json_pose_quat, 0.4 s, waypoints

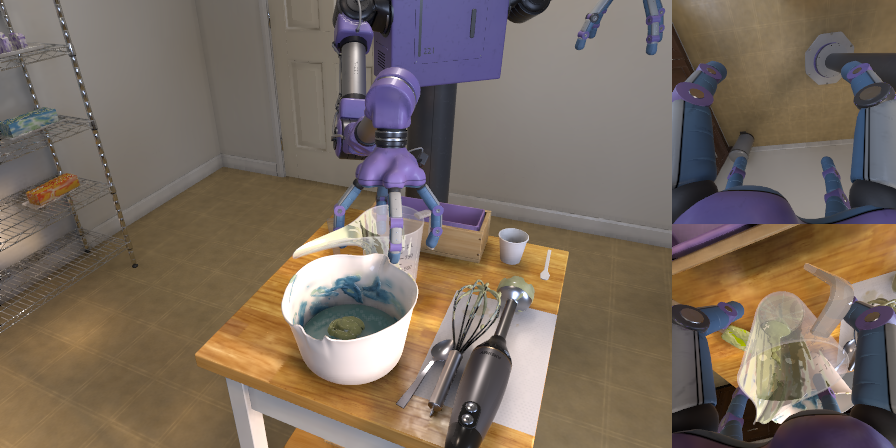R 698 -364 99, 23 -10 -97, 96 -15 25, 150, tips 0 -85 179, 86 0 179, 0 85 179, -85 0 179. L 329 363 347, 0 0 -100, 0 -100 0, 195, tips 0 110 179, 110 0 179, 0 -110 179, -110 0 179. Camera 1495 -614 626, -85 16 -51, 21 98 -4
{"right": {"position": [0.698, -0.364, 0.099], "rotation": [0.116, 0.755, 0.643, 0.056], "gripper": 0.150, "thumb": [0.000, -0.085, 0.179], "index": [0.086, 0.000, 0.179], "middle": [0.000, 0.085, 0.179], "ring": [-0.085, 0.000, 0.179]}, "left": {"position": [0.329, 0.363, 0.347], "rotation": [0.000, 1.000, 0.000, 0.000], "gripper": 0.195, "thumb": [0.000, 0.110, 0.179], "index": [0.110, 0.000, 0.179], "middle": [0.000, -0.110, 0.179], "ring": [-0.110, 0.000, 0.179]}}

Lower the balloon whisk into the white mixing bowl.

{"right": {"position": [0.698, -0.364, 0.114], "index": [0.085, 0.000, 0.179]}}
